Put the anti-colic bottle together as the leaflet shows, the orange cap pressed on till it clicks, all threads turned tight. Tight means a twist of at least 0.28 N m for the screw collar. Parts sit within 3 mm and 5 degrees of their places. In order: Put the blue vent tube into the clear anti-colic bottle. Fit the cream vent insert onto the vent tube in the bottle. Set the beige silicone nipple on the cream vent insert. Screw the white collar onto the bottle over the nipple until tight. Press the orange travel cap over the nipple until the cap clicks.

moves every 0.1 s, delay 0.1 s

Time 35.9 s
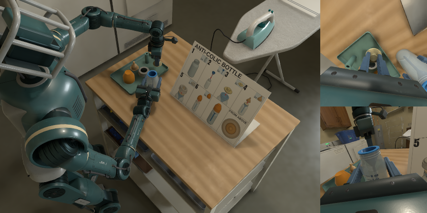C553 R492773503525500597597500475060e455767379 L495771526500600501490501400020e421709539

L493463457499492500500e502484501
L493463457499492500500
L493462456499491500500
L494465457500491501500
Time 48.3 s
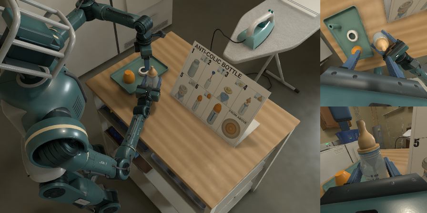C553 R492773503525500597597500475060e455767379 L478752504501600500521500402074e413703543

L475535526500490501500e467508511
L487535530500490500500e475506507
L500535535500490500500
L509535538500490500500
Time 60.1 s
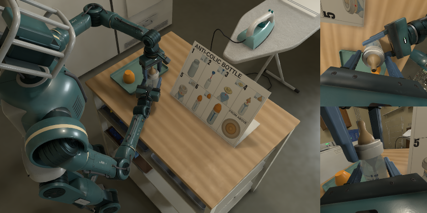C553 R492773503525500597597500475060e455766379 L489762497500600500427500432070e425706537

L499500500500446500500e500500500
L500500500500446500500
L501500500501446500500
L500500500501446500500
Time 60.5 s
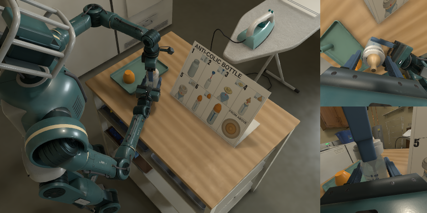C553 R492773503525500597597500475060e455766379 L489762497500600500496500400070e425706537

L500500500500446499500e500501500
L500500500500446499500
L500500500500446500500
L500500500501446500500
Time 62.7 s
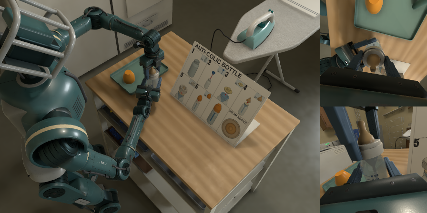C553 R492773503525500597597500475060e455767379 L489762497500600500576500565059e425710536

L500500500499557500500
L500500500499557500500e500494501
L500500500499557501500
L499500499499558501500
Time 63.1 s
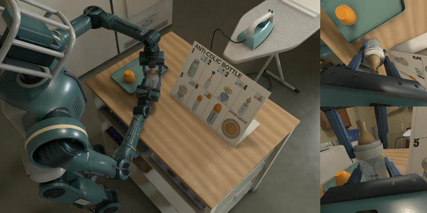C553 R492773503526500597597500474060e455767379 L489762497500600501598500480059e425708537

L499500499499558501500
L499500499499558501500
L500500499499557501500e501495500
L500500500499557501500
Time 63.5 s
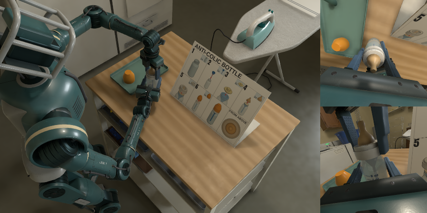C553 R492773503525500597597500475060e455767378 L489762497501600500559500420059e424708537

L499500500499558501500
L499500500499558501500
L499500500500558501500
L500500499500557501500e501495500
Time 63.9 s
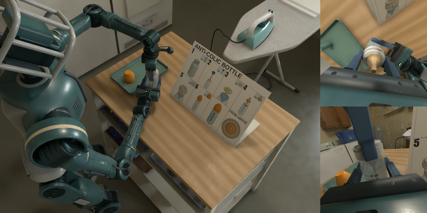C553 R491773503525500597597500475060e455767379 L489763497501600500481500402059e424707537

L500500500500557501500
L499500500500558502500
L499500500500558502500
L499500500499557502500
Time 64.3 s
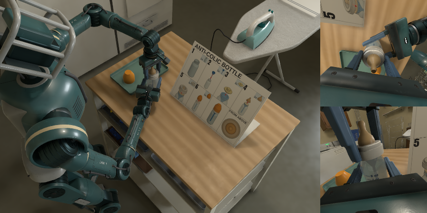C553 R492773503525500597597501475060e455767379 L489763497501600500414501448059e424706537

L499500500499557502500e500498500
L499500500500558501500
L499500500500558501500
L499500500500558502500e502498499
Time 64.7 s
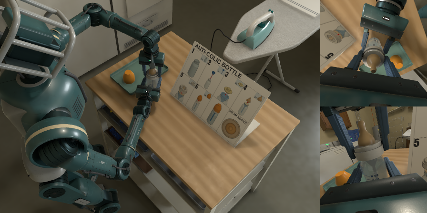C553 R492773503525500597597501475060e455766379 L489763497501600500404501528059e424705537

L500500500500558502500
L500500500500558502500
L499500500501557501500e502497499
L499500500501557501500
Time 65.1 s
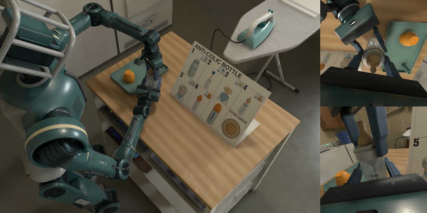C553 R492773503526500597597501474060e455766379 L489763497501600499456501590059e424705537

L499500500501558501500
L500500500500555501500
L500500500500537501500e502497499
L500499500501518501511
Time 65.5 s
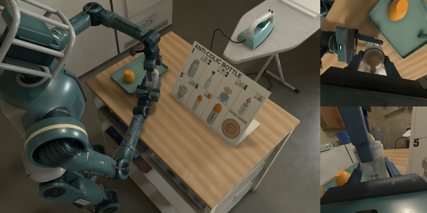C553 R492773503526500597597500474060e455766379 L489763497500600499533501595059e424705537

hold
L500500500
L500501501500500500500
L500500500500496500500
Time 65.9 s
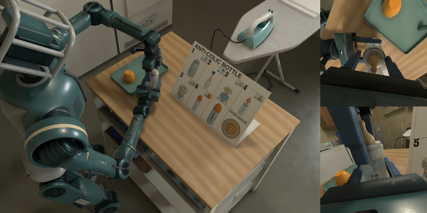C553 R492773503525500597597500475060e455766379 L489763497500600500541500591070e425704537

L500500500500477500500
L500500500500456499500
L500500500500445499500e499499501
L500500500500443500500
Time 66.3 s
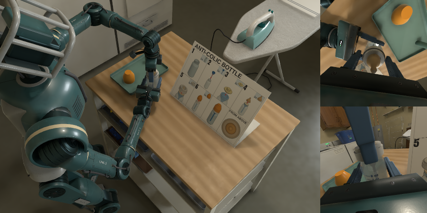C553 R492773503525500597597500475060e455766379 L489763497500600500490500599070e425704537

L500500500501443500500
L500500500501443500500
L500500500501444500500
L500500500500444499500e500500500
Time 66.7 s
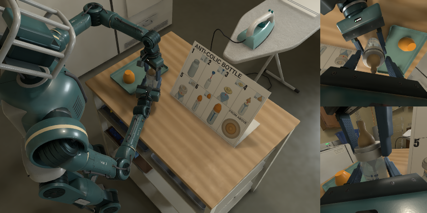C553 R492773503525500597597500475060e455767379 L489763497500600500420500560070e425705537

L500500500500443499500
L500500500500443500500
L500500500500443500500
L500500500501443500500e500500500
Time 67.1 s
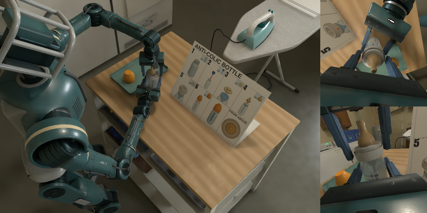C553 R492773503525500597597500475060e455767379 L489763497500600500401500483070e425706537

L500500500501443500500
L500500499500443500500
L499500499500443500500
L500500500501443499500e500499500
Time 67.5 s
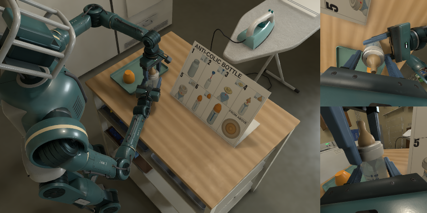C553 R492773503525500597597500475060e455767379 L489763497500600500437500422070e425707537

L500500500501443499500
L500500500500447500500
L500500501500466500500
L500500500500487500500
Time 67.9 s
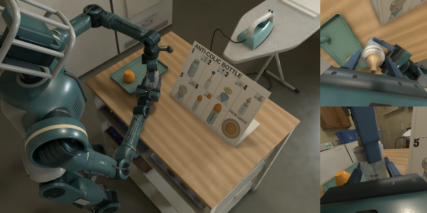C553 R492773503525500597597500475060e455767379 L489763497500600500512500401070e425707537

hold
L500500500500500500476
hold
L500500500
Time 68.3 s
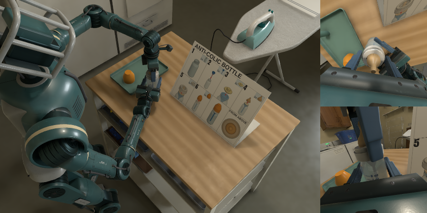C553 R492773503525500597597500475060e455767379 L489763497500600500514500401061e425707537

hold
L500500499500504500500
L500500500500523500500
L500500500499543500500
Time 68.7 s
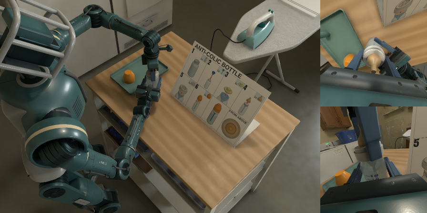C553 R492773503526500597597500474060e455767379 L489763497500600500501500400059e425707537

L500500500499553501500e501495500
L500500499499556501500
L500500499499556501500
L500500499499556501500
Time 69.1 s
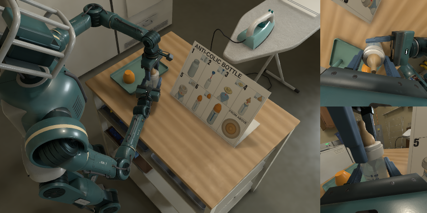C553 R492773503526501597597500474060e455767379 L489763497500600500438501422059e425706537

L499500500499556501500
L499500499499556501500e499497501
L499500499499556501500
L500500499499556502500
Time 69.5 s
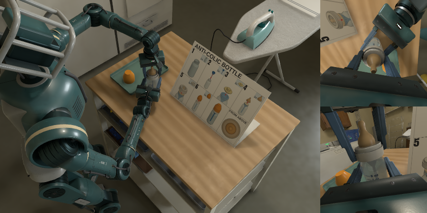C553 R492773503525500597597501475060e455767378 L489763497501600500400501491059e424706537

L500500500499556502500
L499500500499556502500e502497499
L499500500500556502500
L499500499500554502500
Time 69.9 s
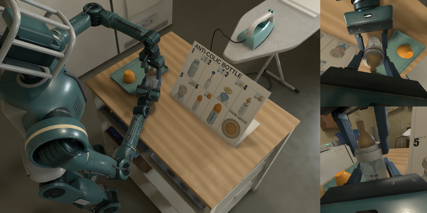C553 R492773503525500597597501475060e455767379 L489763497501600500432501573059e424705537

L499501500500545502500
L499500500500535502500
L499500500500530501500e502497499
L499500500501527501500
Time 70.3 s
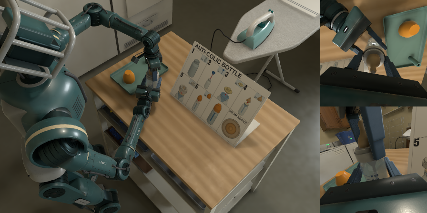C553 R492773503525500597597501475060e455767379 L489763497501600499476501597059e424705537

L499500500501518501500
hold
R500500500500498500500
hold
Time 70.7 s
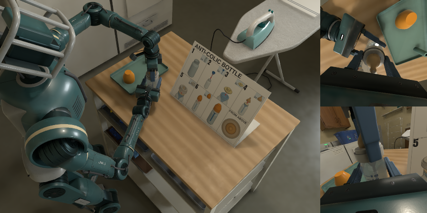C553 R492773503527500596596500473060e454767379 L489763497501600500495501600059e425705537

hold
L499500500500502501510
L499500500500502501509
hold
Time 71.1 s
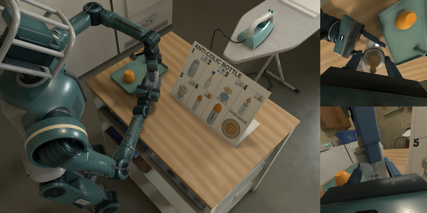C553 R492773503526500597597500474060e454767379 L488763497500600499496501600069e425705537

hold
L500497501
L501483500
L501467500
